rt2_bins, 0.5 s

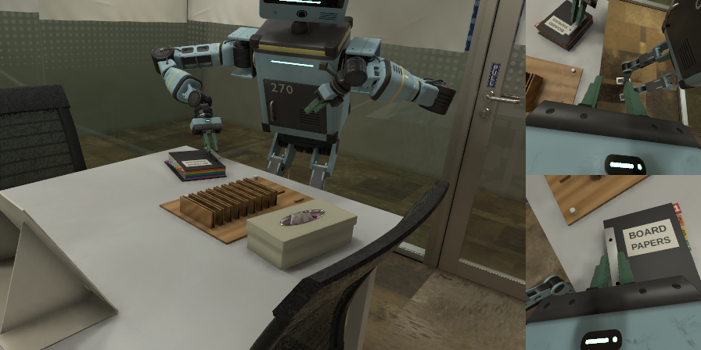R 423 -189 72, 44 53 -73, 77 -64 -1, 17. L 349 155 262, -23 -67 -71, -94 33 -1, 39. Base. Camera 1857 594 576, -87 -35 -34, -40 92 7

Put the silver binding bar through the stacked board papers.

0 128 128 116 128 128 128 254 128 128 128 128 128 128 165 128 128 128
